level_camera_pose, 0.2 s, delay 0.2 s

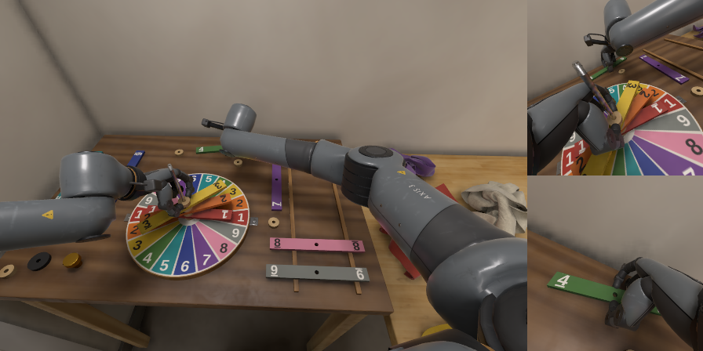R -120 526 629, -27 96 -1, 8 3 100, 12, tips 18 26 108, 26 64 109, 6 44 65, -13 41 57. L -191 453 337, 29 95 -8, -10 -6 -99, 10, tips 17 -28 107, 26 -65 108, 6 -45 64, -14 -43 57. Base. Camera 525, 0 72 69, 100 0 0
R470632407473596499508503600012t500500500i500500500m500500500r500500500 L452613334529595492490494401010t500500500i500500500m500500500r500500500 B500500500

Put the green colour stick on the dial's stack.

R470632407473596499508503600000t501510496i499487494m500501498 L452613334529595491490494401010t500501500i500499501r500500501
